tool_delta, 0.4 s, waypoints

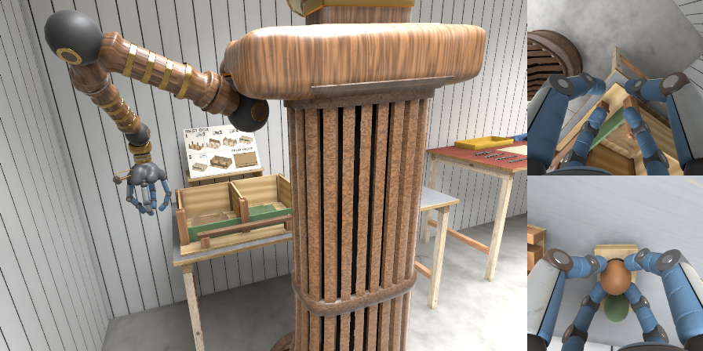R 252 629 1743, 0 100 0, -98 0 19, 40, tips 0 -29 178, 30 0 179, 0 30 179, -29 0 179. L -449 414 1015, 0 100 0, -98 0 -21, 44, tips 0 32 179, 31 0 179, 0 -32 179, -31 0 179. Base. Camera 683, -2 30 96, 100 7 0

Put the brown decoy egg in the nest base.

R544516351500500501485t500505498i493501497m500492497r508500496 L500500500500500500501t500500500i500500500m500500500r500500500 B500500500
